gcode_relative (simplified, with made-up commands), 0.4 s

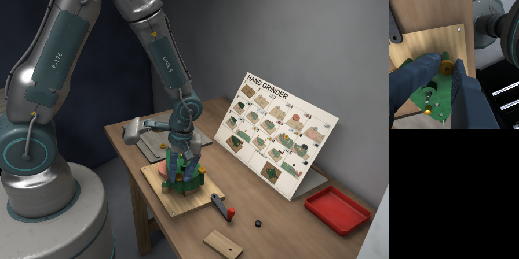R 344 -162 113, -8 10 -99, -66 74 13, 23. Base. Camera -213 -674 759, 66 52 -54, 62 -78 1

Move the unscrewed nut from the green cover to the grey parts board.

G91 G1 X-3.2 Y-9.6 Z0.0 A-0.2 B0.5 C50.2 S10.1
